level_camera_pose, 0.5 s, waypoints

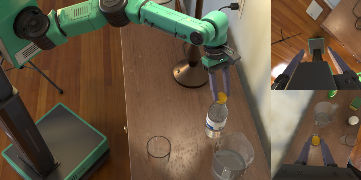R 216 877 631, 17 91 -39, -92 0 -39, 30. L -269 677 1173, 0 100 0, 76 0 -65, 80. Camera 1098, -5 80 60, 100 6 0
R554719408517591461408500461030 L433669543500600500576500435080

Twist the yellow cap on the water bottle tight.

R554720407516591461407500462045
